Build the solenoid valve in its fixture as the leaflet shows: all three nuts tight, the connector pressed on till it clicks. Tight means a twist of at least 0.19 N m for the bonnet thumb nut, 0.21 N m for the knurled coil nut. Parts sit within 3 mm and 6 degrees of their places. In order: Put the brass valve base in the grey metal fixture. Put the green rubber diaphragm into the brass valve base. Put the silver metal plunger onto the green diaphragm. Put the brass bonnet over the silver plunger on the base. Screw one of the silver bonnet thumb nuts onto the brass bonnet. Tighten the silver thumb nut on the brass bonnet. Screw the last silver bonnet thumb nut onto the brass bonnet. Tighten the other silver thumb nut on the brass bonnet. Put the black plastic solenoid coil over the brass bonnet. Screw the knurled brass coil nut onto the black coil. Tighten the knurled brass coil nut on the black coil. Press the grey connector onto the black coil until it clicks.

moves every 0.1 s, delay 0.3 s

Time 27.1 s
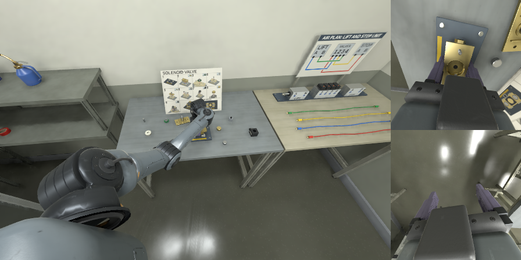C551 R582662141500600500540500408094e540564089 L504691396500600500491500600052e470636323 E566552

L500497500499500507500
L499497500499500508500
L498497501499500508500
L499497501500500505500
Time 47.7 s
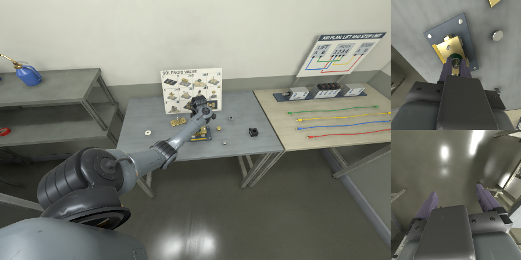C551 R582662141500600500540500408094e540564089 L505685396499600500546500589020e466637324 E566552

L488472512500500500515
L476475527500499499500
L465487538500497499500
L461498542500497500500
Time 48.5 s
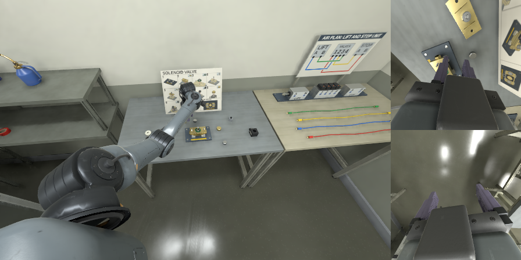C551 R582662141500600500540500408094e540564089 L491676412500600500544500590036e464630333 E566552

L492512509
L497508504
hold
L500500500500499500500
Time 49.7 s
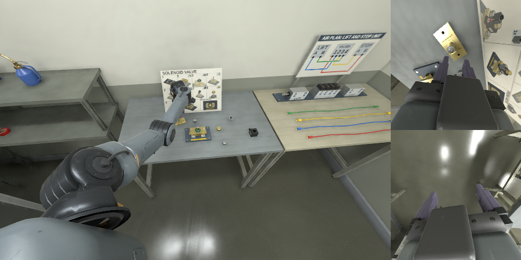C551 R583662141500600500540500408094e540564089 L475682425500600500541500591035e466621340 E566552

L498500499500500500500
hold
hold
hold
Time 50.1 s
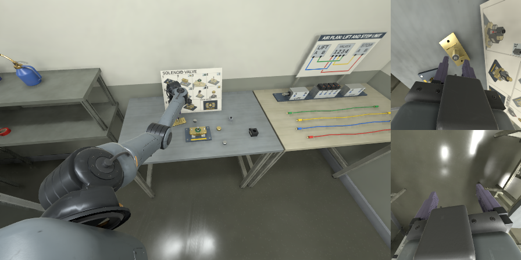C551 R583662141500600500540500408094e540564089 L471682424500600500541500591035e462624339 E566552

L500512501
L499523501
L500526499
L499523500
L500517500
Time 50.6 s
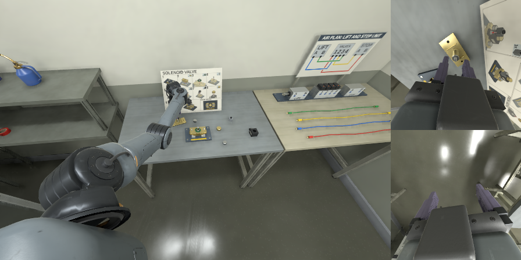C551 R582662141500600500540500408094e540564089 L470684424500600500541500591035e462624339 E566552

L500511500
L500506500
hold
hold
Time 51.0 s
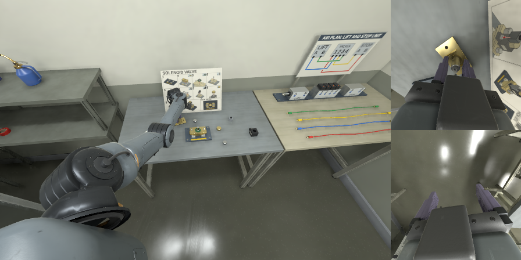C551 R582662141500600500540500408094e540564089 L470694424500600500541500591035e464623339 E566552

L500500500500500500464
hold
hold
hold
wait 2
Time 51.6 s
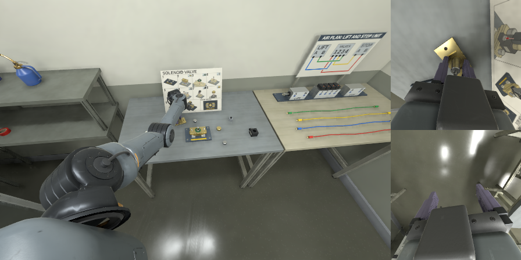C551 R582662141500600500540500408094e540564089 L470696424500600500541500591035e465623339 E566552

hold
hold
R500498500 L500498500
R500492500e500492500 L500492500e501491500
R500484500e500482500 L500483501e501482501
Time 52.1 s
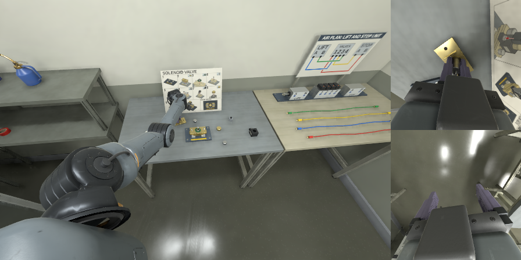C551 R582662141500600500540500408094e540564089 L470696424500600500541500591019e465623339 E566552

R501478501e499480499 L500475502e500480500
R500476501e498484498 L500472501e499482499
R499477500e499482499 L500475500e500481499
R500480500e500480500 L500479500e500480500
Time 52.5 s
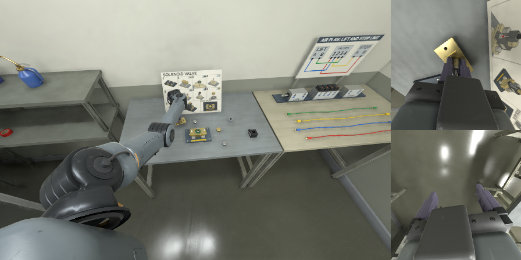C552 R587661145500600500541500409094e545564092 L471695426500600500540500592019e466623342 E566552

R500482500e501479501 L500480501e500480500
R500483500e501479501 L500481501e500480500
R500485501e502478501 L500485501e501479500
R500493500e502485502 L500492500e501486500
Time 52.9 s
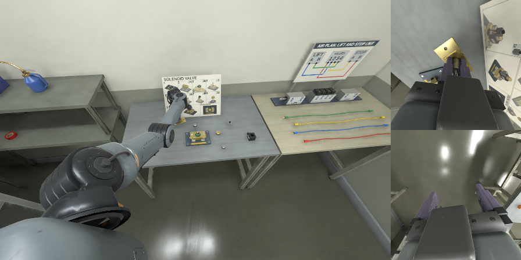C552 R587657144500600500539500408094e544563091 L476691426500600500541500591019e470621342 E566552

Re501495501 L500497500
hold
R500499501
hold
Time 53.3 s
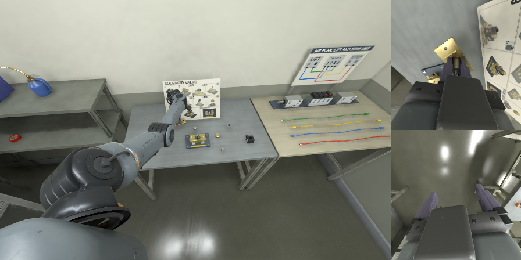C552 R585661144500600500541500409094e544563091 L469695425500600500540500592019e465621340 E566552

L501498500
L512497492500502500500
L525495481500505500500
L537495471500508500500
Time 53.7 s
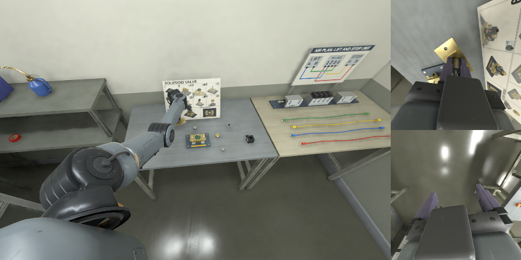C552 R585661144500600500541500409094e544563091 L469695425500600500539500592019e465621340 E566552

L543494467500510500500
L545494466500510500500
L544494467499510500500
L539496470499509500500
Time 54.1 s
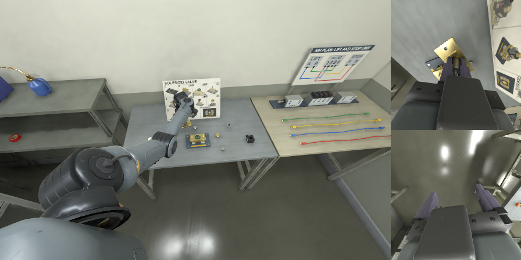C552 R585661144500600500541500409094e544563091 L482693415500600501548500588019e467629333 E566552

L531498476500507500500
L520503485500504500500
L511507492
L505506497
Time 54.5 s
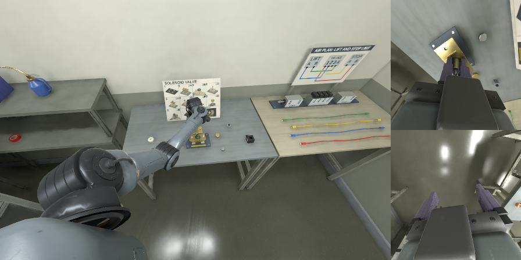C552 R585661144500600500541500409094e544563091 L500691401500600501560500580019e469636324 E566552

hold
L500498501500501500500
L500498501
hold
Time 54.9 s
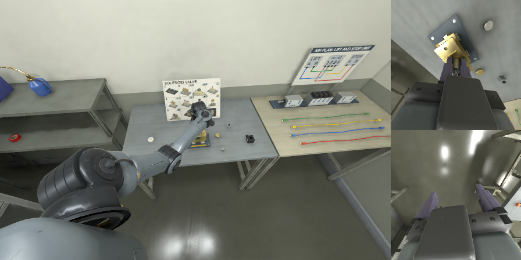C552 R585661144500600500541500409094e544563091 L504694398500600500561500579019e471637321 E566552

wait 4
L500499501
L500501501
L499503501500499499500
L500504501
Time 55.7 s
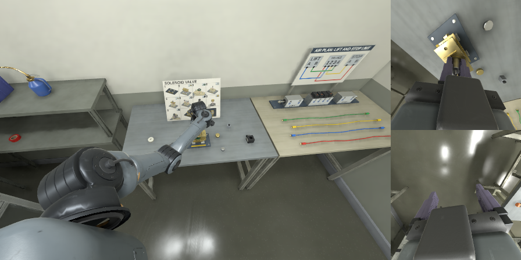C552 R585661144500600500541500409094e544563091 L504694398500600500562500578019e471637321 E566552

L500504501500500500500
L500503500
L500503501
L500504501
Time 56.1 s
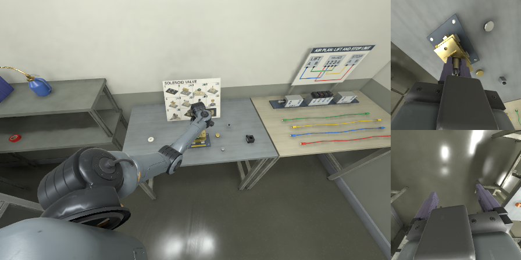C552 R585661144500600500541500409094e544563091 L504696398500600500562500579019e472637320 E566552

L500504501
L500504500
L500504500
L500505500
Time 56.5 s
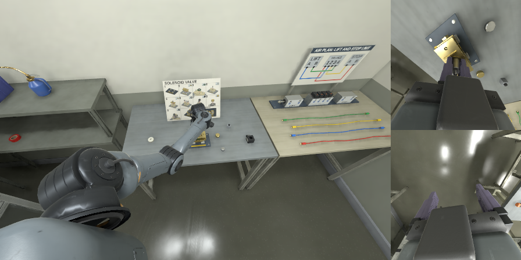C552 R585661144500600500541500409094e544563091 L504698398500600500562500579019e473637320 E566552

L500505500
L500504500
L501503501
L500504501
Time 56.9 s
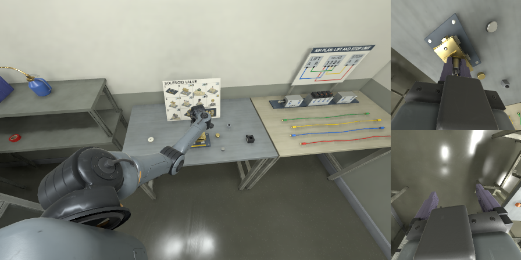C552 R585661144500600500541500409094e544563091 L504700398500600500562500579019e475637319 E566552

L500505501
hold
L500500500
hold
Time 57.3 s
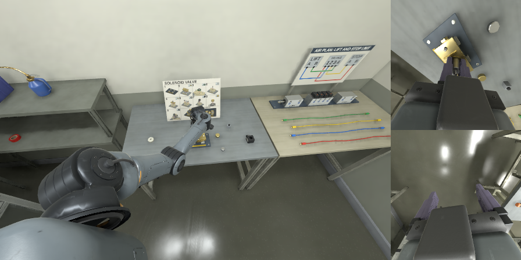C552 R585661144500600500541500409094e544563091 L504703398500600500562500579019e476637319 E566552

hold
L500500500500500500510
hold
hold
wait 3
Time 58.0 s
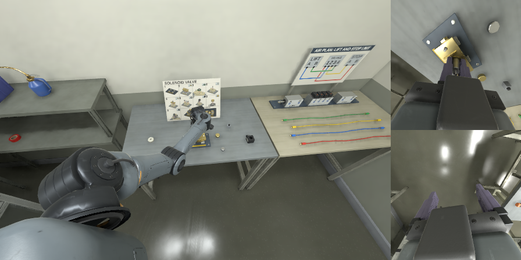C552 R585661144500600500541500409094e544563091 L504703398500600500562500579021e476637319 E566552

hold
L500482500501500500500
L499465499502502499500
L495463494504514499500
L492471486506527499512
L491485480506534499500
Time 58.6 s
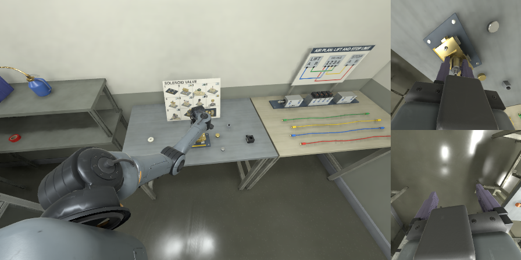C552 R585661144500600500541500409094e544563091 L504700398500600501562499579029e474637319 E566552

L491497480504537501500
L491505481503538503500
L490509481502538503500
L490513480500537503500
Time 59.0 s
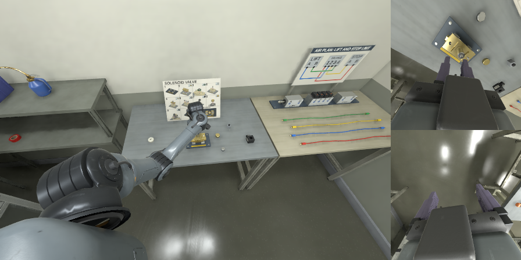C552 R585661144500600500541500409094e544563091 L501687393504600508585492553029e461644314 E566552

L490516480499537504500
L490519480498537505500
L490522480497535504500
L491525483496530503500
